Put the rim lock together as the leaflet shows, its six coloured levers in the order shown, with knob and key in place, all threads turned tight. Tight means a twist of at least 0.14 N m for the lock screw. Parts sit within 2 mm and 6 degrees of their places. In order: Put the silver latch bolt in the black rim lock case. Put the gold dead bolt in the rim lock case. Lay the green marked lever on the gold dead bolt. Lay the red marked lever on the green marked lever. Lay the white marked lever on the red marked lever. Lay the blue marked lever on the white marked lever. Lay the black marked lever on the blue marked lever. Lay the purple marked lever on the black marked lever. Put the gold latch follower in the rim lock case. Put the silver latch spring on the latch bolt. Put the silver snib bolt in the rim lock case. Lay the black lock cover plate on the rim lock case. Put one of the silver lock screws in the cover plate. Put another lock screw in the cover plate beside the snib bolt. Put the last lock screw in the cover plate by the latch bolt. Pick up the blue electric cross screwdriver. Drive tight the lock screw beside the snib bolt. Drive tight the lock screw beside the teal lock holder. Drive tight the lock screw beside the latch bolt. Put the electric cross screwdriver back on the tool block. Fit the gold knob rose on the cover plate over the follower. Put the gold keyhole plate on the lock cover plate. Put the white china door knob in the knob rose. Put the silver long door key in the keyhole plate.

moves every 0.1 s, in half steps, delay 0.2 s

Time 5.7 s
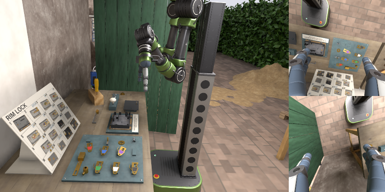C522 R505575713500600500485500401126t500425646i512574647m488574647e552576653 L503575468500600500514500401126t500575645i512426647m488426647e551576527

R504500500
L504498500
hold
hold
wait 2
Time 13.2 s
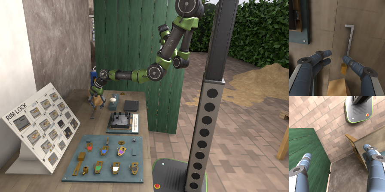C522 R547575691500600500461500408126t500425646i512574647m488574647e576576622 L428646544503600501400503492028t500523645i512478646m488478646e523571516

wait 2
L495498509
L486496523
L472492550
L461490571498500499500
L456492578
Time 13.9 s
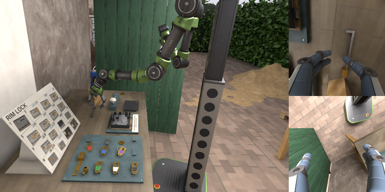C522 R547575691500600500461500408126t500425646i512574647m488574647e576576622 L426645547503600501400503492028t500523645i512478646m488478646e520570519

L459498575
L470504554499500502500
L483506533
L495504515
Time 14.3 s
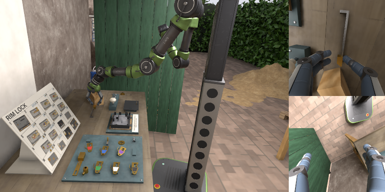C522 R546575691500600500461500408126t500425646i512574647m488574647e576576622 L419645560504600500400504492028t500523645i512478646m488478646e508562527

hold
hold
hold
hold
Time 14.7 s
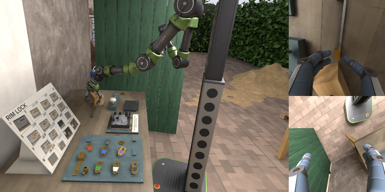C522 R547575691500600500461500408126t500425646i512574647m488574647e576576622 L417646563503600499400503492028t500523645i512478646m488478646e507561529

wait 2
L501502496
L501508498
L501518498
L500526500502500501500
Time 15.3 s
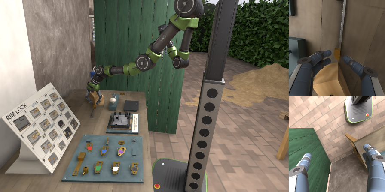C522 R547575691500600500461500408126t500425646i512574647m488574647e576576622 L417646563503600500400503492028t500523645i512478646m488478646e506560529

L501532498
L501530498
L501524498
L503514499
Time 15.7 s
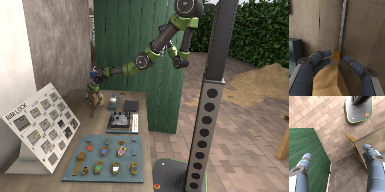C522 R547575691500600500461500408126t500425646i512574647m488574647e576576622 L417651563503600500400503492028t500523645i512478646m488478646e503558530

hold
hold
hold
Lt500495500i500505500m500505500
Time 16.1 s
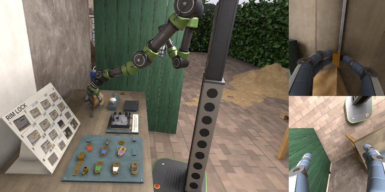C522 R547575691500600500461500408126t500425646i512574647m488574647e576576622 L417653563503600500400503492028t500523645i512478646m488478646e502557531

hold
hold
Lt500495500i500505500m500505500
Lt500495500i500505500m500505500
Li500505500m500505500
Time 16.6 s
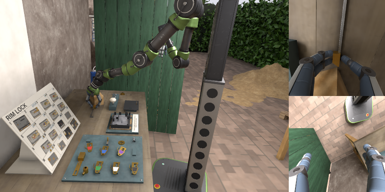C522 R547575691500600500461500408126t500425646i512574647m488574647e576576622 L417654563503600500400503492019t500519645i512482647m488482646e502557531

Lt500499500i500501500m500501500
Lt500490496i500508497m500507497
Lt500480490i500515493m500514493
Lt500474486i500520491m500520491
hold
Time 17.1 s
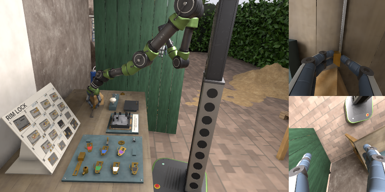C522 R547575691500600500461500408126t500425646i512574647m488574647e576576622 L417654563503600500400503492013t500515645i512485646m488486646e502557531

Li500520491
Lt500477488
Lm500520491
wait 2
L503490497
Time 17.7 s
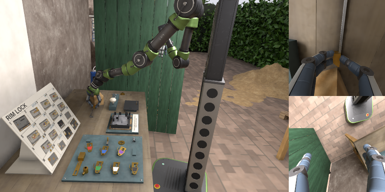C522 R547575691500600500461500408126t500425646i512574647m488574647e576576622 L417654563503600500400503492012t500514644i512485646m488486646e502557531

L504482495
L514470488
L530460478
L556458461
L581460444500502500500
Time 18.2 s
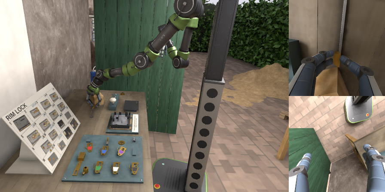C522 R547575691500600500461500408126t500425646i512574647m488574647e576576622 L418651562503600500400503492012t500514644i512485646m488486646e507561528

L600466429500504500500
L610470424
L613472420500504500500
L613474420
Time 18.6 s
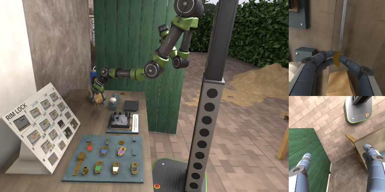C522 R547575691500600500461500408126t500425646i512574647m488574647e576576622 L431644553503600501400503493012t500514644i512485646m488486646e528573517

L613474420499504497500
L611478422499504497500
L599484433
L581494444
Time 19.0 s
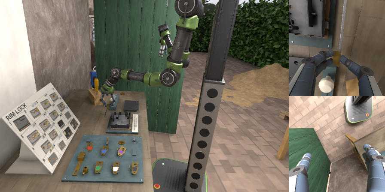C522 R547575691500600500461500408126t500425646i512574647m488574647e576576622 L451640539503600501400503495012t500514644i512485646m488486646e550577507

L553502464
L529510480
L511508491
hold
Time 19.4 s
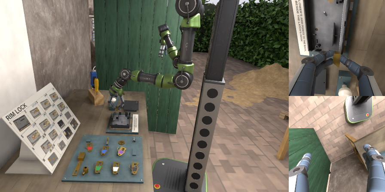C522 R547575691500600500461500408126t500425646i512574647m488574647e576576622 L464639531503600501400503496012t500514644i512485646m488486646e561577503

hold
hold
hold
hold
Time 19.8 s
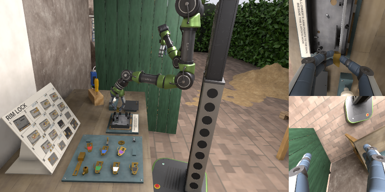C522 R546575691500600500461500408126t500425646i512574647m488574647e576576622 L464640530503600500400503496012t500514644i512485646m488486646e562577503

hold
hold
hold
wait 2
L501500496499502502500
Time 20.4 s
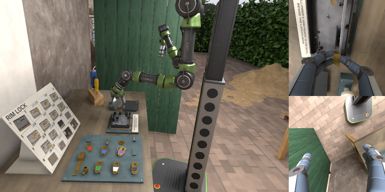C522 R547575691500600500461500408126t500425646i512574647m488574647e576576622 L464640530503600500400503496012t500514644i512485646m488486646e562577503

hold
L498502493502504501500
L497502491t500478489i500521490
L497504489506502502500
L499506491510502501500
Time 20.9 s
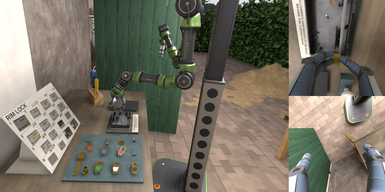C522 R547575691500600500461500408126t500425646i512574647m488574647e576576622 L464641529503600501400503498012t500514644i512485646m488486646e562577503

L501510492512502502500
L500512494510500501500
L501512496508500501500
L501512503
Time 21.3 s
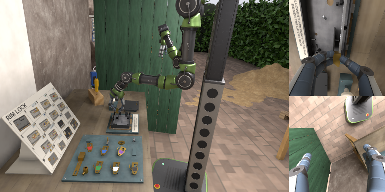C522 R547575691500600500461500408126t500425646i512574647m488574647e576576622 L463642528502600506400503499012t500514644i512486646m488486646e563577503

L501508504
L499506508
hold
L500500506502498501500
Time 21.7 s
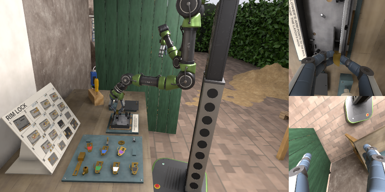C522 R547575691500600500461500408126t500425646i512574647m488574647e576576622 L463644528502600508400503499012t500514644i512486646m488486646e563577503

L501500503
hold
L502500501
hold
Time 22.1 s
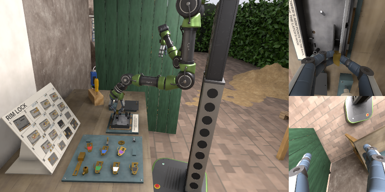C522 R547575691500600500461500408126t500425646i512574647m488574647e576576622 L463644529502600509400503498012t500514644i512486646m488485646e562577503

hold
Lt500488496i500511497m500511496
Lt500501500i500501500m500501500
Lt500502500i500499500m500499500
Lt500502500i500498500m500497500
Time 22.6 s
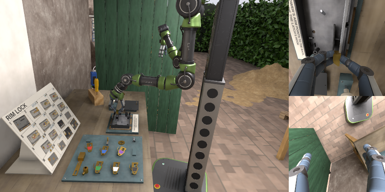C522 R547575691500600500461500408126t500425646i512574647m488574647e576576622 L463644530502600509400502498013t500515645i512485646m488485647e562577503

L501500498t500501499i500498499
hold
Lt500501500
hold
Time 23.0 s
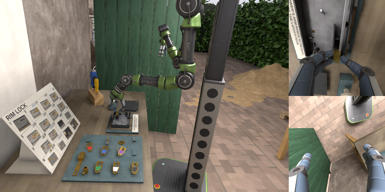C522 R547575691500600500461500408126t500425646i512574647m488574647e576576622 L463645530502600509400502498017t500517644i512483646m488482647e562577503

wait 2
Lt500501500
L501494498
L501486496t500502500
L498476487500496500500t500510501i500491501m500491500
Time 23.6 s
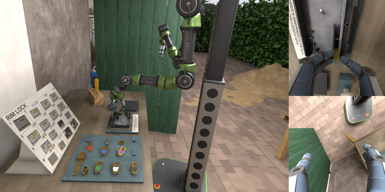C522 R547575691500600500461500408126t500425646i512574647m488574647e576576622 L463645530502600509400502498018t500517644i512483645m488482647e562577503

L495470469498488499500t500517501i500483501m500483500
L488474446499476497500
L480482423497466497500t500510501
L475492406497460497500i500495500
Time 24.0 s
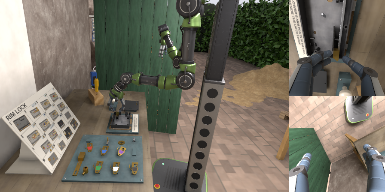C522 R547575691500600500461500408126t500425646i512574647m488574647e576576622 L463641527502600509400503494039t500529645i512473646m488472647e563577503

L474498397497456497500t500502500
L475500393496454499500
L473500393494454498500
L475500393494454498500
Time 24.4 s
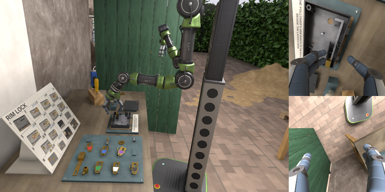C522 R547575691500600500461500408126t500425646i512574647m488574647e576576622 L458639511502600508405505471053t500535646i512466646m488465647e559577505

L473500393494454498500
L473500393494454498500
L472500395494454498500
L474500395494454498500
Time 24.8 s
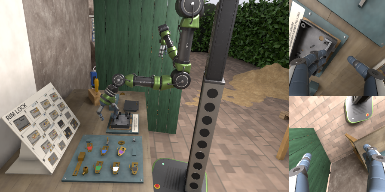C522 R547575691500600500461500408126t500425646i512574647m488574647e576576622 L453640493501600506416505446053t500536645i512465646m488465647e552577505

L472500395496454499500
L473500393496454499500
L473500393496456499500
L475498393494456498500
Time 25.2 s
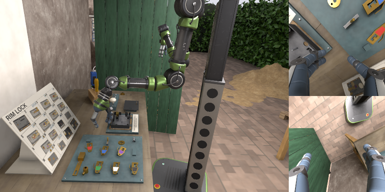C522 R547575691500600500461500408126t500425646i512574647m488574647e576576622 L448640475501600505434504425053t500536645i512465646m488465647e542576502

L474498395496454499500
L472498395496454501500
L472500395496454501500
L474500395496454501500
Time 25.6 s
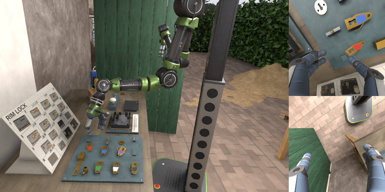C522 R547575691500600500461500408126t500425646i512574647m488574647e576576622 L443640456501600503457503410053t500536645i512465646m488465647e530574497

L474500395496454499500
L475500400496456499500
L476504409496460501500
L483508428496468501500
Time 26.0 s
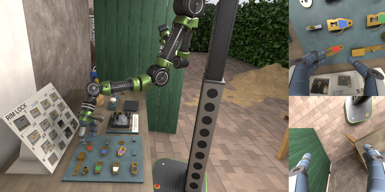C522 R547575691500600500461500408126t500425646i512574647m488574647e576576622 L439641438500600502483502401053t500536645i512465646m488465647e517568488

L490512451497478501500
L496510473
hold
hold
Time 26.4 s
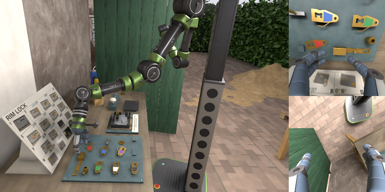C522 R546575691500600500461500408126t500425646i512574647m488574647e576576622 L435643426500600500501500400053t500536645i512465646m488465647e508562481

hold
hold
hold
hold
hold
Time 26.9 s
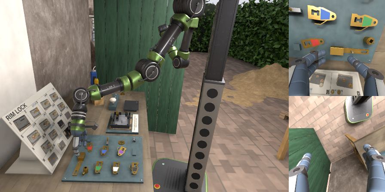C522 R547575691500600500461500408126t500425646i512574647m488574647e576576622 L435643425500600500502500400053t500536645i512465646m488465647e508561481

hold
hold
L503498503
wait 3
L504502501
L506508500500498500500
L508518501
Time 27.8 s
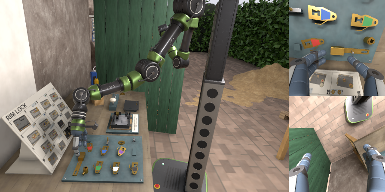C522 R547575691500600500461500408126t500425646i512574647m488574647e576576622 L435643426500600500502500400053t500536645i512465646m488465647e508562481

L508528501
L508534501
L506534500
L504526499
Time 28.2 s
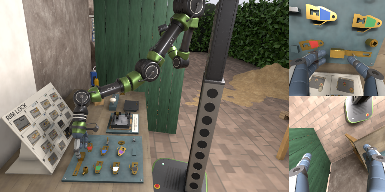C522 R547575691500600500461500408126t500425646i512574647m488574647e576576622 L436648426500600500503500400053t500536645i512465646m488465647e507561481

L504518501
hold
L502502501
hold
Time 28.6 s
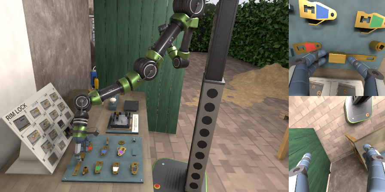C522 R547575691500600500461500408126t500425646i512574647m488574647e576576622 L437652426500600500503500400053t500536645i512465646m488465647e506559480

Lt500496500i500504500m500505499
Lt500495500i500505500
Lt500495500m500505500
Lt500495500i500505500m500504500
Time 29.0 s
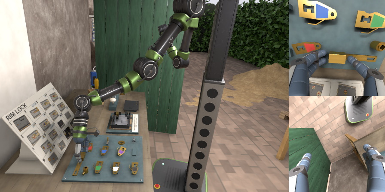C522 R547575691500600500461500408126t500425646i512574647m488574647e576576622 L436652426500600500503500400048t500533645i512468646m488468646e505559480

Lt500495500i500505500m500504500
Lt500495500i500505500m500505500
Lt500501500i500501500
Lt500496499i500503500m500502500
